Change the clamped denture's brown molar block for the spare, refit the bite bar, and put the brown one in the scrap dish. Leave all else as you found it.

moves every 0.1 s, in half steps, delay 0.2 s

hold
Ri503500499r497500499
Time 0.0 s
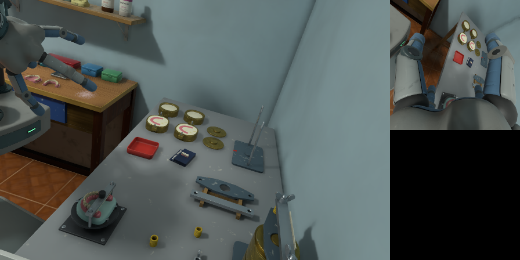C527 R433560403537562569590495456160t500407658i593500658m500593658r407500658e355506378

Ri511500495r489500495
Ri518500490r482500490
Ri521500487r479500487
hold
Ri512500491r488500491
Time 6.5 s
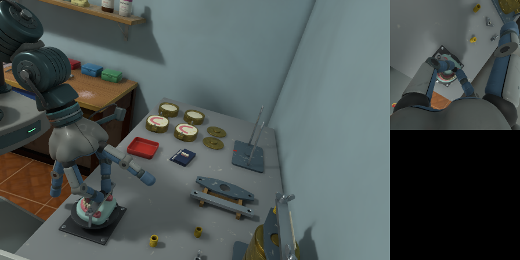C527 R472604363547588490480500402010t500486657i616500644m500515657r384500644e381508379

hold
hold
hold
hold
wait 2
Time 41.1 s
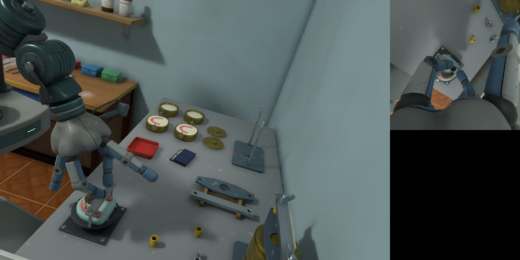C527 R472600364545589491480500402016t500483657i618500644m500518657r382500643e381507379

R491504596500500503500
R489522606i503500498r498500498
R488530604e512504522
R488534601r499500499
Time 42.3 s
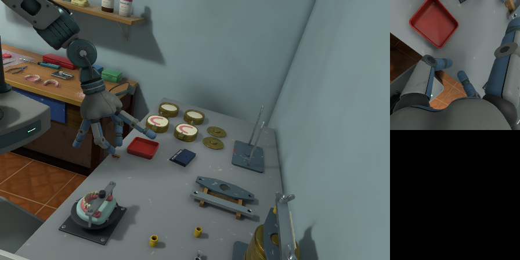C527 R465613422542590491479500402023t500479658i624500638m500521657r376500639e391508396

R500506500
hold
hold
hold
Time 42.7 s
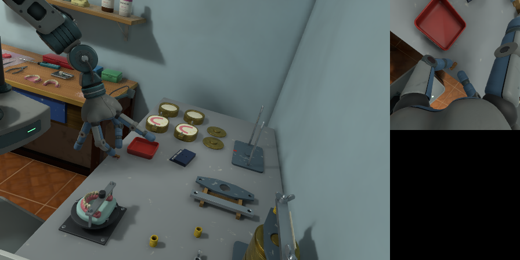C527 R464616424542590491479500402023t500479658i624500638m500521657r376500639e394509400

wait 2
R500508500t500502499m500497499
R497516500t500503499i498500502m500496499r502500502
R499522499t500502499i500500499m500498499r500500499
R500524500t500502499i498500501m500498499r502500501
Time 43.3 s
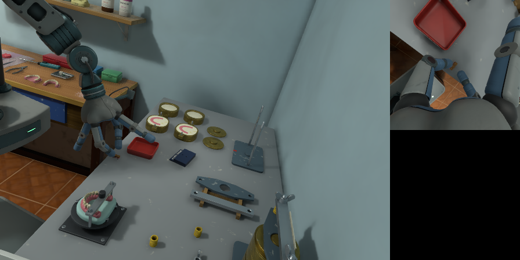C527 R464617423542590491480500402022t500479657i624500638m500521657r376500639e394510400

R500516500t500499501i501500499m500501501r499500499
Rt500501500i499500501m500498500r501500501
Ri496500504r504500503
Rt500504501i501500499m500497501r499500499
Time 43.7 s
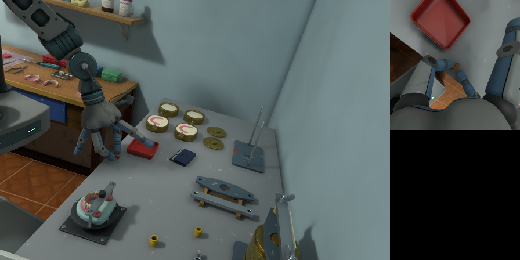C527 R464621423542590491480500402019t500481657i623500639m500519657r377500639e396511402

Rt500503501m500497501
Rt500504501m500496501
Rt500506500m500495500
Rt500506500m500495500
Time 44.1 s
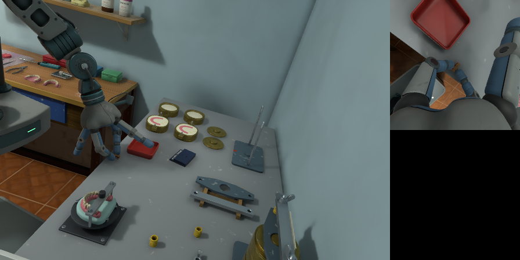C527 R464621423542590491480500402012t500485658i623500639m500515658r377500639e396511401

Rt500502499m500499499
Rt500503498i499500501m500495497r502500502
Rt500502498i497500503r505500505
Rt500504498i496500504m500493497r506500505
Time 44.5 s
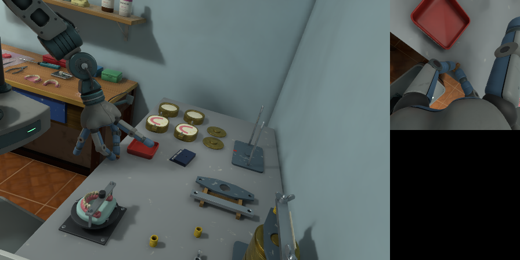C527 R464621423542590491480500402006t500488658i624500638m500514659r376500638e396511401

Rm500494498r504500503
hold
Ri498500501r504500503
hold
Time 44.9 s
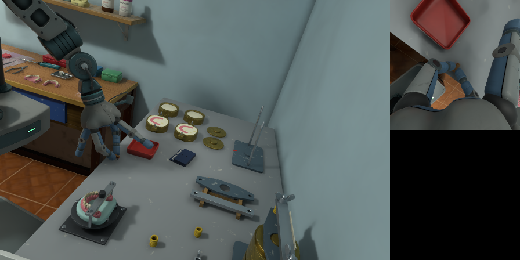C527 R464621423542590491480500402005t500488658i620500642m500513658r382500643e396511401

R500498500i498500502
R501488501i495500504
R504476504500498500500
R516464518500490500500t500503499i498500501
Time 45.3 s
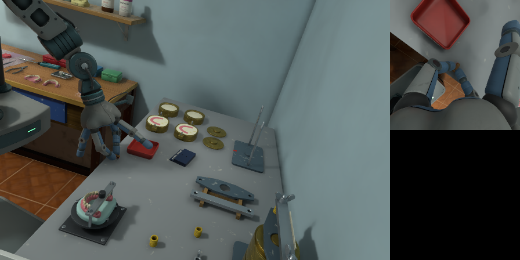C527 R464621423542590491480500402005t500488658i618500643m500513658r385500646e396511401

R534458534500484497500i499500501m500494497
R552462550500480497500
R560474562500478497500
R556488557500476494500t500504498i502500498
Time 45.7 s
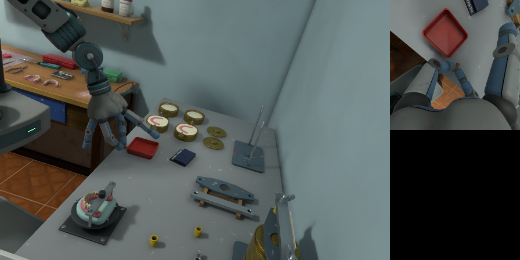C527 R469613429544590495488500401005t500488658i615500646m500512658r386500646e395509400

R544500544500478494500i504500497
R523510525500486497500i502500498
R510516510i499500500
R503512503
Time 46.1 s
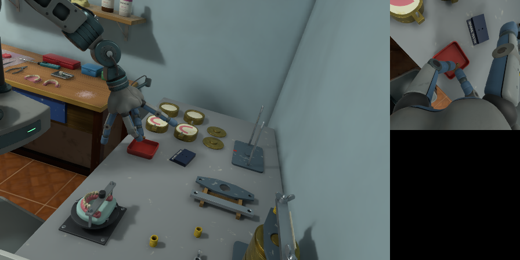C527 R480611440546589502504500400005t500488658i617500644m500512658r386500646e402511404

R500504500501500499500i497500502
hold
hold
hold
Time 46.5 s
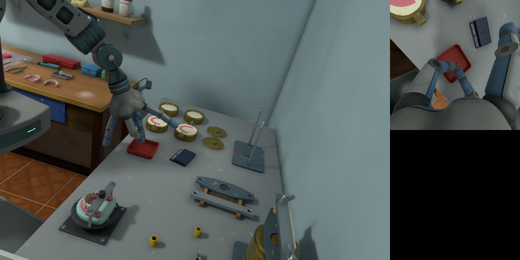C527 R480613441546589503505500400005t500488658i614500646m500512658r386500646e404512405

R500506500e500508503
R501514499e501510504
R500522500
R500528500
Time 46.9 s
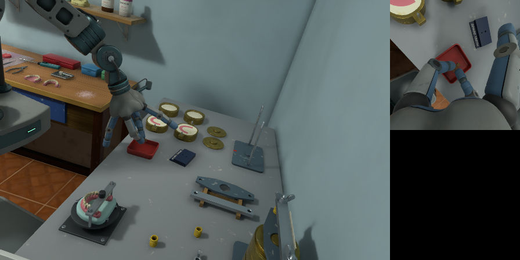C527 R480614441547588503505500400005t500488658i613500647m500512658r386500646e404513405

R500528500
R500520500
R499512499
hold
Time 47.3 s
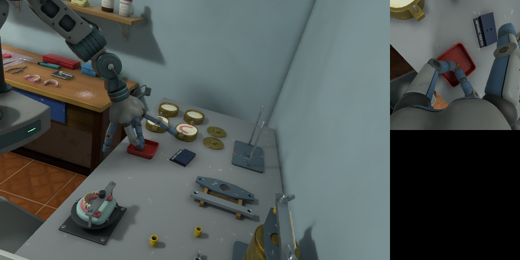C527 R480619441547588503505500400005t500488658i613500647m500512658r386500646e406515407

hold
R500500500
Rt500502499m500495498
Rt500501499m500498499
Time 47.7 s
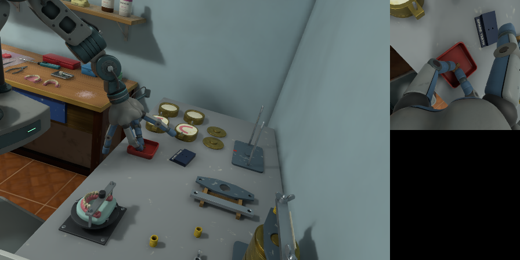C527 R480620441547588503505500400005t500488658i613500647m500512658r386500646e406515408

R500500500499500499500t500499500m500501500
Rt500497500m500503500
R500496500t500495500m500505500
R500476500t500493500i505500496m500507500r495500496
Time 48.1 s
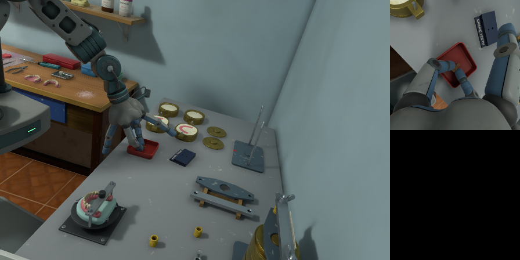C527 R480620441547588502505500400007t500487658i613500647m500513658r386500646e406515408

R499452501501500501500t500496500i508500494m500505500r493500494
R483432505t500486499i508500494m500514499r492500494
R464424509499500499500t500480499i506500495m500520499
R444422513500500497500t500483500r497500497
